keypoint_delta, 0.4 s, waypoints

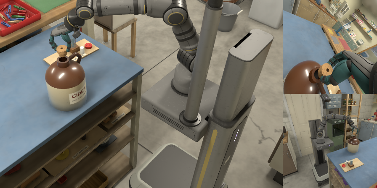R -271 823 1089, 0 100 1, -98 0 22, 34, tips 12 14 104, 18 61 105, 4 60 105. Base. Camera 1099, 3 70 72, 100 -5 0

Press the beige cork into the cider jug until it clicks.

R499503502484499503514499496t501516497i499490497m500495499 B500500500
